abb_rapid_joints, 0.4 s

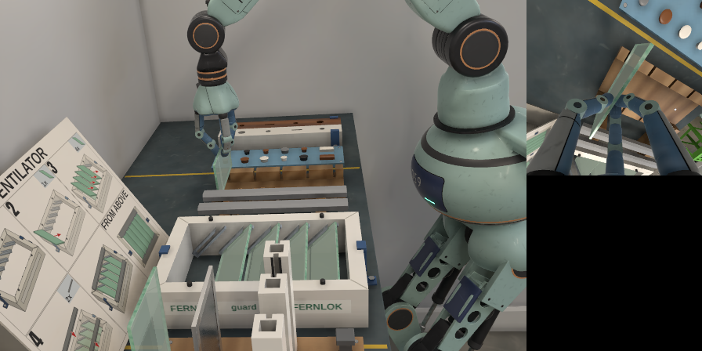R joints 9 27 98 2 47 -171, 490 -80 110, -1 0 -100, -94 33 1, 0, tips 0 -10 147, 5 5 146, -5 5 146. Torso joints 265. Base. Camera 617 1056 586, -17 -89 -43, -97 22 -8
MoveAbsJ [9.0,27.4,97.8,1.8,46.8,-170.8], vmax, fine, tool0;
g_MoveTo 0.5;
Set_thumb [0.0,-9.6,146.7];
Set_index [5.5,5.2,145.6];
Set_middle [-5.2,5.4,146.0];
Set_torso [265.0];
Set_base [0.0,0.0,0.0];

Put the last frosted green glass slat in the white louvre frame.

MoveAbsJ [7.7,21.2,95.9,1.2,54.2,-168.9], vmax, fine, tool0;
g_MoveTo 25.0;
Set_thumb [0.0,14.0,131.9];
Set_index [-20.1,-11.8,123.1];
Set_middle [19.8,-12.5,123.0];
Set_base [0.1,0.1,0.0];
